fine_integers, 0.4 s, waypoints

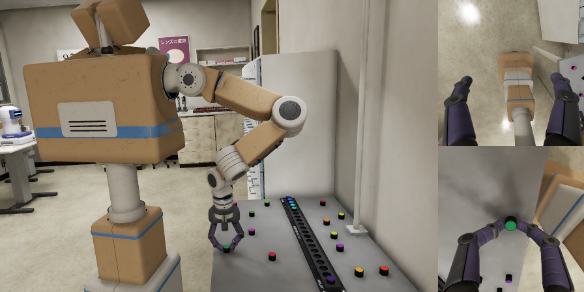R -34 -365 20, 12 3 -99, -26 97 0, 16, tips 0 -17 146, 0 16 146. L 407 48 330, 0 0 -100, 0 -100 0, 126, tips 0 75 146, 0 -74 147. Base. Camera -816 -608 523, 93 29 -22, 29 -96 -6
-3381,-36537,1984,-3891,29954,252,1586,0,-1693,14557,0,1553,14601,40671,4796,33011,-31391,4,37,12610,0,7457,14601,0,-7407,14654,0,0,0

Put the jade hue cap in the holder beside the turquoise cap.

-875,-38302,5552,-3991,29703,347,86,0,-593,14157,0,85,14062,40668,4798,33009,-31387,4,55,12610,0,7457,14601,0,-7407,14654,1,4,3
